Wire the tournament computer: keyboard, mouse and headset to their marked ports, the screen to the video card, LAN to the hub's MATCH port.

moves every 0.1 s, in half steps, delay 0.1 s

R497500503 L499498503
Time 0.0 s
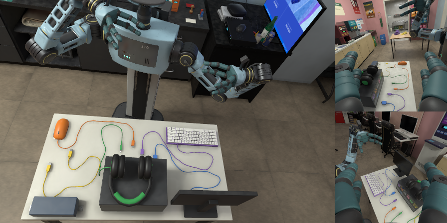C555 R484630412580529447448487415111t519434631i519566631m481566631r481434631e396675428 L564653395402507483484515598112t519566631i519434631m481434631r481566631e605717436

B498503506
B494512520
R504498505 B489523538
B484531552
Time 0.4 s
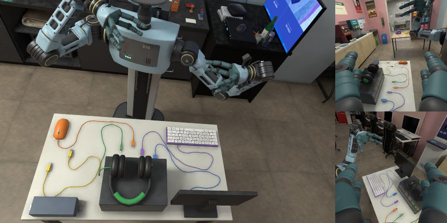C555 R488631412582529450452487413111t519434631i519566631m481566631r481434631e399675426 L569652398403508479480515597112t519566631i519434631m481434631r481566631e609717439

B482534559
B482534557
B485529549
B490520534
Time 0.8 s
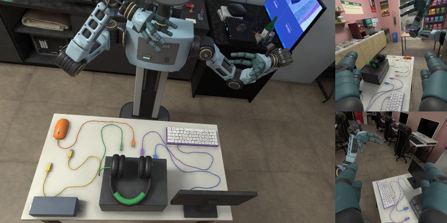C555 R517630417588530463466486407111t519434631i519566631m481566631r481434631e426674415 L599653415407507464465514593112t519566631i519434631m481434631r481566631e630717462

B496509516
hold
hold
hold
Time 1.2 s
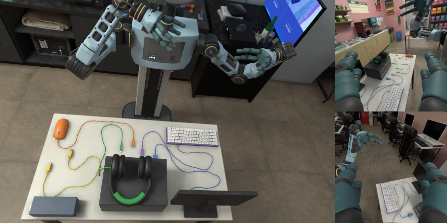C555 R525630419590529469471487405111t519434631i519566631m481566631r481434631e436675412 L608652422409507458460515590112t519566631i519434631m481434631r481566631e638717472

hold
hold
L499500504
hold
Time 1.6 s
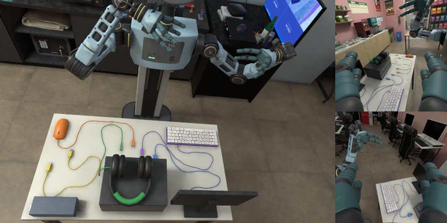C555 R526630419590529469471487405111t519434631i519566631m481566631r481434631e436675412 L608653422409507458460515590112t519566631i519434631m481434631r481566631e637717472

hold
hold
hold
hold
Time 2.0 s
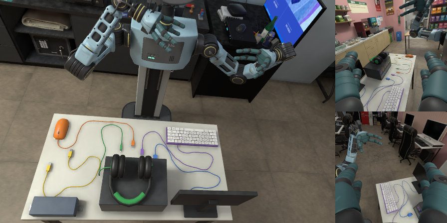C555 R526630419590529469471487405111t519434631i519566631m481566631r481434631e436675412 L608653422409507459460514590112t519566631i519434631m481434631r481566631e638717472

R496512484500506500500t500504500i500496500m500496500r500504500
R495524462500512500500t500512500i500488500m500488500r500512500
R494542434502522499500t500512500
R493556415502528499500t500511500i500489500m500489500r500511500
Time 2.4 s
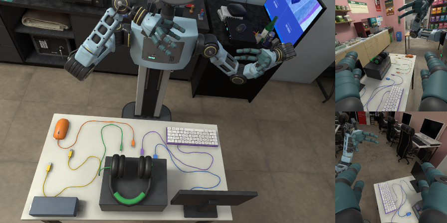C555 R526633414589529465467487406100t519442632i519559632m481559632r481441632e436676412 L608653422409507459460514590112t519566631i519434631m481434631r481566631e638717472

R493570409502532499500t500511500i500490500m500490500r500510500
R492580407502534499500t500511500i500489500m500489500r500511500
R492588412503536497500t500511500i500489500m500489500r500511500
R489592417503538497500t500511500i500490500m500490500r500510500
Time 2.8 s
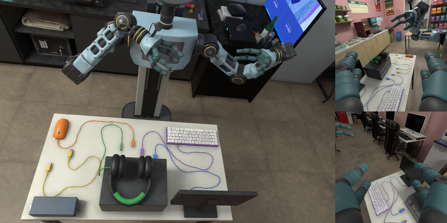C555 R525646397581529448449489415074t519456631i519546632m481546632r481454632e431685414 L608653422409507459460514590112t519566631i519434631m481434631r481566631e638717472

R489598423504540499500t500511500i500489500m500489500r500511500
R489600427502540499500t500512500i500489500m500489500r500511500
R490604431502540499500t500512499i500489499m500489499r500511499
R492606435501540497500t500507499i500488499m500488499r500512499
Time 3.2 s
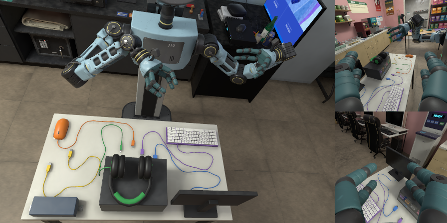C555 R523664382566530431430491429048t519470632i519534632m481534632r481466632e428695418 L608653422409507458460514590112t519566631i519434631m481434631r481566631e638717472

R490610442501540497500t500506500i500489500m500489500r500511500
R491614450501540497500i500495500m500495500r500505500e510556517
R488620462501538497500t500501500r500501500e512556521
R485622471503540497500t500508498i500488497m500488497r500512497e514560522
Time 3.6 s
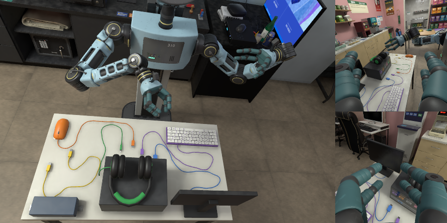C555 R521684371548530417415493448031t519477631i519524631m481524631r481476631e429705421 L608653422409507458460514590112t519566631i519434631m481434631r481566631e638717472

R482624485503540497500t500501500i500499500m500499500r500501500e518564527
R478624497501540497500t500507498i500490497m500490497r500510497e520564531
R474624511501542497500t500497501i500503501m500503501r500497501
R471620521501542496500i500503501m500503501r500497501e530582553
